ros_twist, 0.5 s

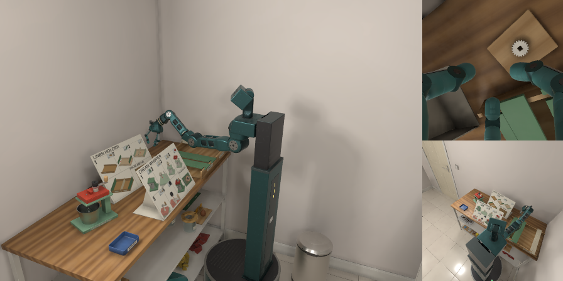R 745 28 989, 21 16 -96, -74 -61 -26, 44, tips 0 -30 152, 26 15 153, -26 15 153. Base. Camera -716 1635 1861, 48 -80 -37, -85 -52 2

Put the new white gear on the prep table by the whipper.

twist: {linear: {x: 0.037, y: -0.042, z: -0.121}, angular: {x: -0.01, y: 0.05, z: -0.08}}
gripper: {position: 0.044}
thumb: {thumb_x: 0.000, thumb_y: 0.000, thumb_z: 0.000}
index: {index_x: 0.000, index_y: 0.000, index_z: 0.000}
middle: {middle_x: 0.000, middle_y: 0.000, middle_z: 0.000}
cmd_vel: {linear: {x: 0.000, y: 0.000}, angular: {z: 0.000}}
